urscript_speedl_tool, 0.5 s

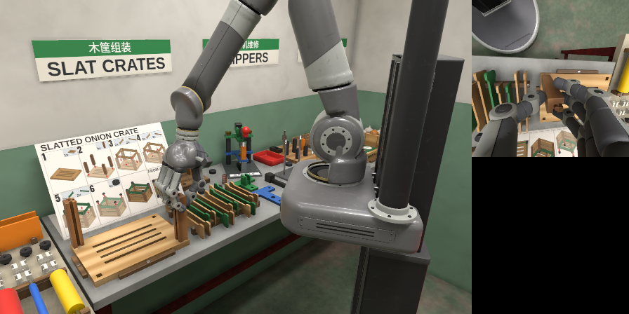R -153 429 819, -13 98 -11, -74 -17 -65, 22, tips 0 -20 176, 30 14 176, 0 25 179, -30 14 176. Base. Camera 570, 0 34 94, 100 0 0

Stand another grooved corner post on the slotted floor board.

speedl(in_tool([0.000, 0.001, -0.004, 0.00, 0.00, 0.00]), a=5)
rq_move(210)
set_thumb([0.000, -0.026, 0.008])
set_index([0.000, 0.006, 0.000])
set_middle([0.000, 0.041, 0.011])
set_ring([0.000, 0.006, 0.000])
set_base([0.000, 0.000, 0.000])
